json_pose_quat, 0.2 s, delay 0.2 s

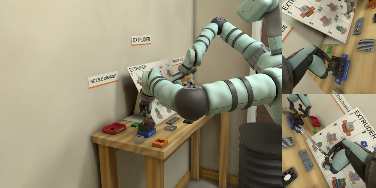R 502 -136 123, -1 0 -100, 99 10 -1, 0, tips 15 29 91, 15 49 92, 5 29 64. L 580 79 67, -1 2 -100, -66 75 2, 0, tips 14 -30 90, 16 -48 92, 5 -36 57. Base. Camera 295 1051 404, 29 -93 -22, -96 -29 -4
{"right": {"position": [0.502, -0.136, 0.123], "rotation": [0.003, -0.670, -0.742, 0.001], "gripper": 0.000, "thumb": [0.015, 0.029, 0.091], "index": [0.015, 0.049, 0.092], "middle": [0.005, 0.029, 0.064]}, "left": {"position": [0.580, 0.079, 0.067], "rotation": [0.000, 0.350, -0.937, -0.009], "gripper": 0.000, "thumb": [0.014, -0.030, 0.090], "index": [0.016, -0.048, 0.092], "middle": [0.005, -0.036, 0.057]}, "base": [0.000, 0.000, 0.000]}

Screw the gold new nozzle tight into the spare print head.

{"right": {"thumb": [0.019, 0.055, 0.070], "index": [0.022, 0.025, 0.070]}, "left": {"position": [0.581, 0.077, 0.066], "rotation": [0.002, -0.123, -0.992, -0.004], "thumb": [0.015, -0.038, 0.087], "index": [0.017, -0.039, 0.088], "middle": [0.005, -0.036, 0.055]}}
